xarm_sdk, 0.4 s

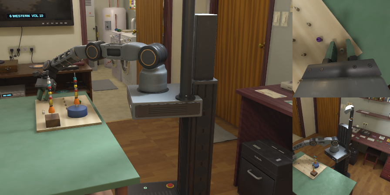R 632 -223 34, 21 63 -74, 95 -31 0, 27. Base. Camera 289 1415 516, -13 -95 -29, -99 14 0
arm.set_servo_cartesian([631.9, -222.6, 33.9, 179.7, -41.9, 72.1])
arm.set_gripper_position(244)
base.move(0.0, 0.0, 0.0)

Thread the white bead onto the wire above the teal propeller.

arm.set_servo_cartesian([632.1, -222.5, 34.2, 179.7, -41.9, 72.2])
arm.set_gripper_position(90)
